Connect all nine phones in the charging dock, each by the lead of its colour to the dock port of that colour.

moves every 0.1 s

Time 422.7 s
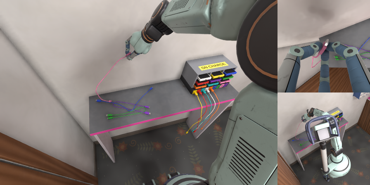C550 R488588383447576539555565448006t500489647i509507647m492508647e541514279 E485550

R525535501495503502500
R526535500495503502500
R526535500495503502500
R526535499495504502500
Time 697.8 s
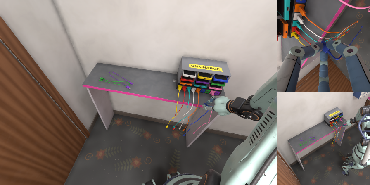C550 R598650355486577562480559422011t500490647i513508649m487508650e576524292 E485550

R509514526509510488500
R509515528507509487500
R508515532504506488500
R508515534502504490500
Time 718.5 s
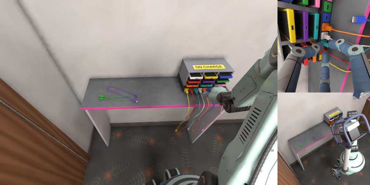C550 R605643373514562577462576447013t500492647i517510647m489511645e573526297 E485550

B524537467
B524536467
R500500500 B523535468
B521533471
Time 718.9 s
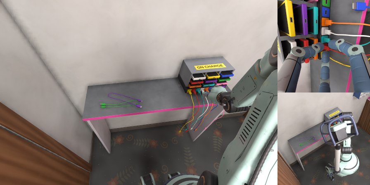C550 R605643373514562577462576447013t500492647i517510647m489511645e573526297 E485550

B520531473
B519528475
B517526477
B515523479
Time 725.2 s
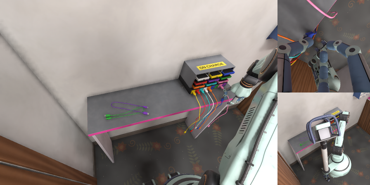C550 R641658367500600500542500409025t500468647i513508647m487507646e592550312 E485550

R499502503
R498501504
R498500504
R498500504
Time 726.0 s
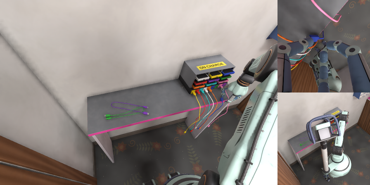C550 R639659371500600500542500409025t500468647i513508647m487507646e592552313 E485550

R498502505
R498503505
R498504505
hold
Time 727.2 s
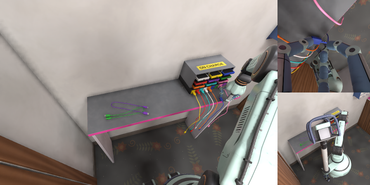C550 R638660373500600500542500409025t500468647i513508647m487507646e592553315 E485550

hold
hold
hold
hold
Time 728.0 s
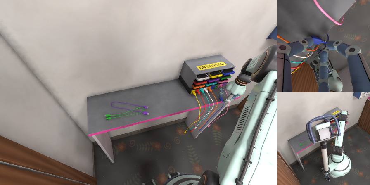C550 R638660373500600500542500409025t500468647i513508647m487507646e592553315 E485550

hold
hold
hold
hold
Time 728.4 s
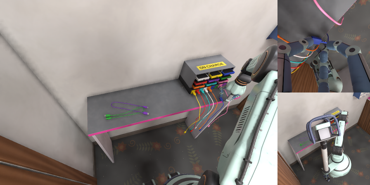C550 R638660373500600500542500409025t500468647i513508647m487507646e592553315 E485550

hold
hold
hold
R498502503
R497504505
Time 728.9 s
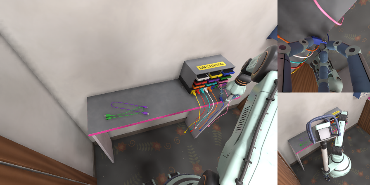C550 R638661373500600500542500409025t500468647i513508647m487507646e592554315 E485550

R497505505
R498505504
R499505503
R499505503
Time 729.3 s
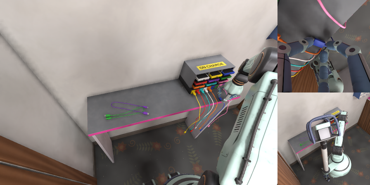C550 R637663375500600500542500409025t500468647i513508647m487507646e591556316 E485550

R499504502
R499503501
R500502500
R500502500
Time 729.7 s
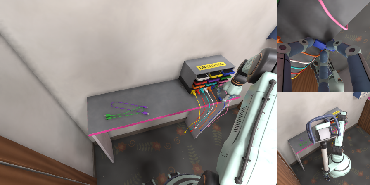C550 R636664376500600500542500409025t500468646i513508647m487507646e592557317 E485550

hold
hold
hold
hold
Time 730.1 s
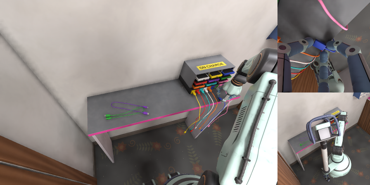C550 R636664376500600500542500409025t500468646i513508647m487507646e592557317 E485550

hold
hold
hold
hold
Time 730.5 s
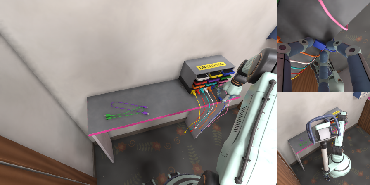C550 R636664376500600501542500409025t500468646i513508647m487507646e592557317 E485550

hold
Rt500501500
hold
hold
R500502499
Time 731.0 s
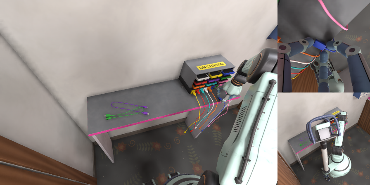C550 R636664376500600501542500409025t500469646i513508647m487508646e592557317 E485550

R500503499
Rt500500501
hold
hold
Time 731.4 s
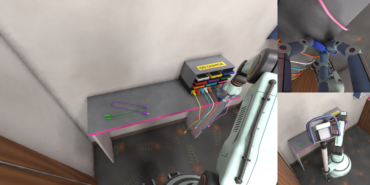C550 R636665376500600501542501409025t500468647i513508647m487508646e592557317 E485550

hold
Rt500500499
hold
Rt500499498
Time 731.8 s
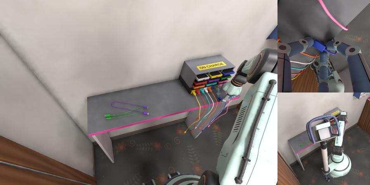C550 R636665376500600501542501409026t500468646i513508647m487508646e592557317 E485550

hold
Rt500500499
Rt500501501i486492494m511494496
Rt500502503i484491493
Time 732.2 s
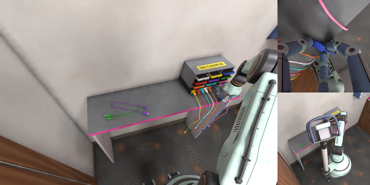C550 R636665376500600500542500409023t500467645i511506646m488507646e592557317 E485550

Rt500503503i484490492m513493495
Rt500506502i484489490m515492493
Rt500507500i483488488m516492492
Rt500509498i483487485m517492490
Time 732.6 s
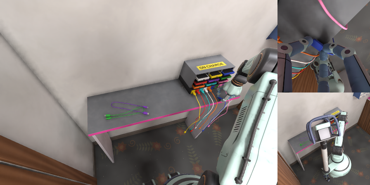C550 R636664376500600501542501409015t500466649i504503645m493503645e592556317 E485550

Rt500510495i482487485m519491488
Rt500511493m520491486
hold
hold
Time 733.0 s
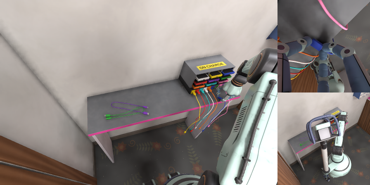C550 R636665376500600501542501409015t500464646i505501644m494501645e592557317 E485550

Rt500506500i495500497m503500498
Rt500510500i493501495
Rt500513500i491500493m505500497
Rt500515499i490499493m509497495
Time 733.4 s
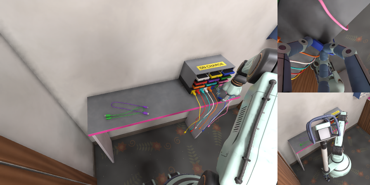C550 R636665376500600501542501409015t500467648i505504644m494504645e592557317 E485550

R501501499t500514498i487495492m512494493
R501499499t500513496i487493491m513491491
R500498500t500511494i488491492m512489491
R500496501t500507494i489490492m512488490
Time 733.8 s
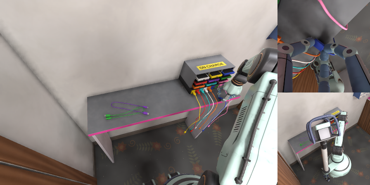C550 R636664376500600501542501409010t500473646i505503644m494504644e591556317 E485550

R499496502t500500495i489491493m512488490
R499495504t500497496i488494493m513491490
R498496504t500497499i487497494m515495491
R498497503t500498502i492501497m509500496
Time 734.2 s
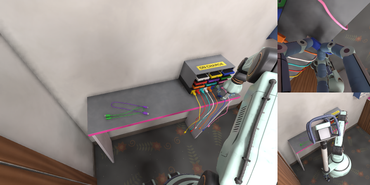C550 R636662377500600500542500409014t500467643i505498643m494498643e591556317 E485550

R499497502t500500505i496503499m506503498
Ri497503499m505503499
Rt500500503i497502499m504502499
Rt500500502i494502498m508502497
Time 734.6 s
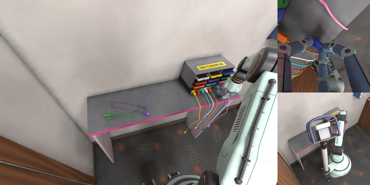C550 R635661378500600500542500409014t500468648i506501644m494501645e591556317 E485550

Ri491502496m511501495
Ri489501495m514500493
Ri491499495m511499493
R500501501i495498497m506498496
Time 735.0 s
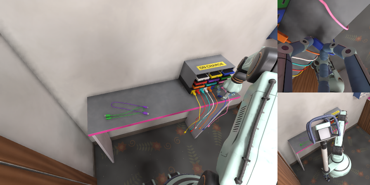C550 R635661378500600500542500409014t500467649i506503645m495503645e591556317 E485550

Ri496498498m504498497
R500500500m504498498
Ri494498497m507497496
R500500500i491497495m510497494
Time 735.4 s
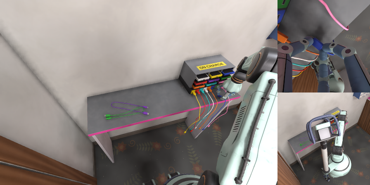C550 R635661378500600500542500409014t500467649i505502644m494502645e591556317 E485550

Ri488496493m513496492
R500500500i486496492m515496491
Ri491498495m509498495
Ri495499498m505499498
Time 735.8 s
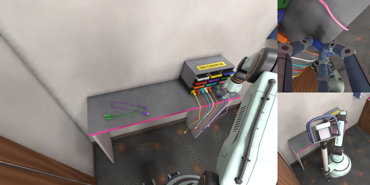C550 R635661378500600500542500409014t500467649i505501644m494501644e591556317 E485550

Ri497500498m504500498
Ri496500498
Ri494499497m508499496
Ri491499495m511498494
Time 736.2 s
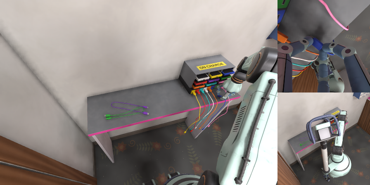C550 R635661378500600500542500409014t500467649i505502644m494502645e591556317 E485550

Ri488498493m514498492
Ri487498493m515497491
Ri493499497m508499496
Ri496499498m505499498
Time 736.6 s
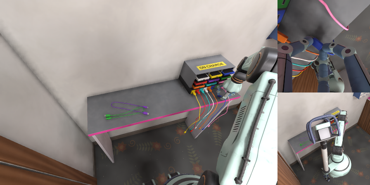C550 R635661378500600500542500409014t500467649i505502644m494502644e591556317 E485550

Rm504499498
Ri495499497m505499497
Ri492498496m509498495
Ri489498494m512497493
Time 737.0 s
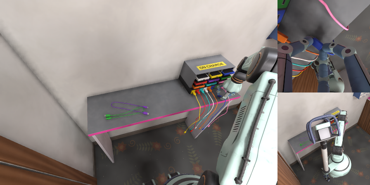C550 R635661378500600500542500409014t500467649i505502644m494502644e591556317 E485550

Ri487497493m515497492
Ri491498496m510498495
Ri495499498m506499497
Ri496499498m504499498
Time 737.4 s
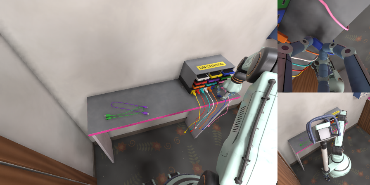C550 R635661378500600500542500409014t500467649i505502644m494502645e591556317 E485550

hold
Ri493499496m507499496
Ri490499494m510498494
Ri488498493m513498492
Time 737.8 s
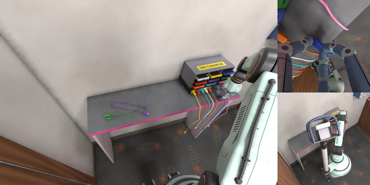C550 R635661378500600500542500409014t500467649i505502644m494502644e591556317 E485550

Ri490499494m511498493
Ri495499497m506499497
Ri496500498m504499498
Ri497500499
Ri494499498m507499497
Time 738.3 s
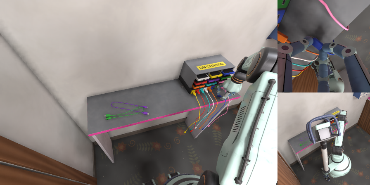C550 R635661378500600500542500409014t500467649i506502644m494502644e591556317 E485550

Ri491499496m510498495
Ri488498495m513497493
Ri486497493m516497491
Ri492499496m509498496
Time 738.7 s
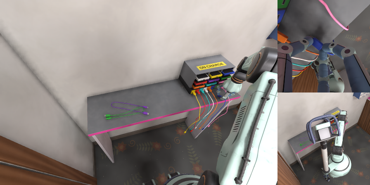C550 R635661378500600500542500409014t500467649i505502645m494502645e591556317 E485550

Ri495499497m505499497
Ri497499498m504499498
Ri496499498
Ri493499496m507499496
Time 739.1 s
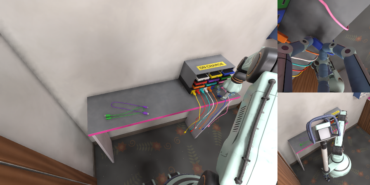C550 R635661378500600500542500409014t500467649i506502645m494502645e591556317 E485550

Ri490498494m510498494
Ri488498492m513497492
Ri490499494m509498495
Ri495499497m505499497
